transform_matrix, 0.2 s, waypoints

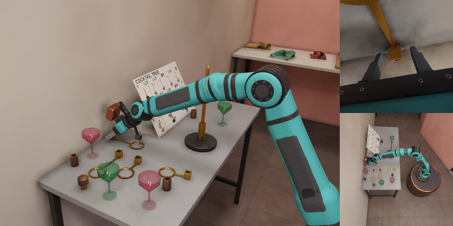R 977 309 23, 63 32 -70, -45 89 1, 58. Camera -118 902 707, 69 -59 -42, -64 -77 4
matrix: -0.630 -0.448 0.635 0.977 -0.312 0.894 0.322 0.309 -0.712 0.005 -0.702 0.023; gripper: 0.058

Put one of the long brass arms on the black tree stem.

matrix: -0.629 -0.448 0.635 0.977 -0.312 0.894 0.322 0.309 -0.712 0.005 -0.702 0.024; gripper: 0.053
